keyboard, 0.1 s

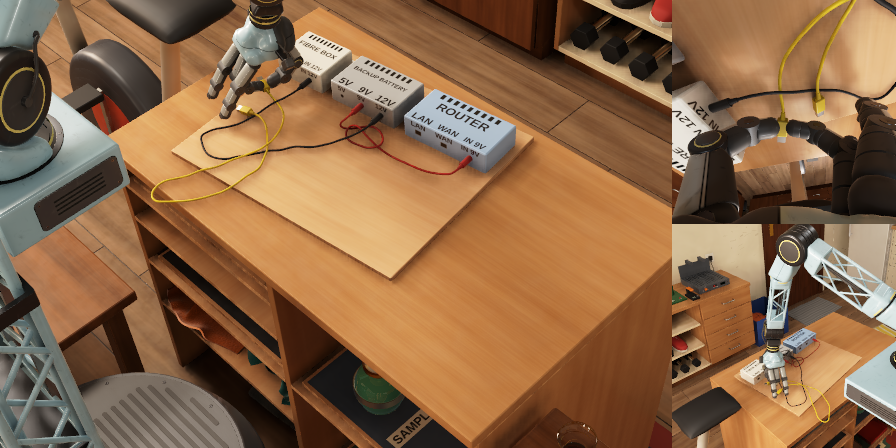R -251 1331 1653, -13 99 10, -88 -7 -47, 7, tips 0 -18 159, 30 101 174, 0 13 160, -30 100 174. Camera 1380, -6 72 69, 100 8 0

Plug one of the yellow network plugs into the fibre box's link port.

> a1 r2 w2 k1 e5 x7
